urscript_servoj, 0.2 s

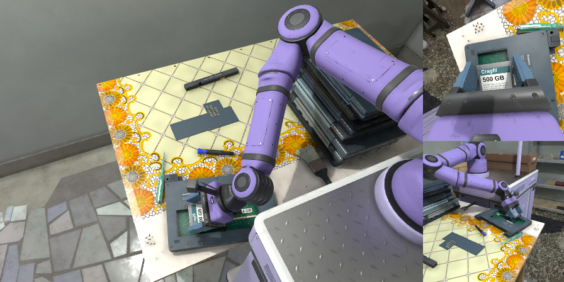R joints -2 94 59 135 15 -61 87, 452 391 72, 18 69 -70, 97 -25 0, 69. Camera 214 472 798, 50 -24 -83, -39 -92 4
servoj([-0.0429, 1.6459, 1.0329, 2.3478, 0.2607, -1.0720, 1.5240])
rq_move(67)

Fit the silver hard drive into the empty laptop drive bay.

servoj([-0.0430, 1.6483, 1.0302, 2.3429, 0.2590, -1.0680, 1.5231])
rq_move(93)
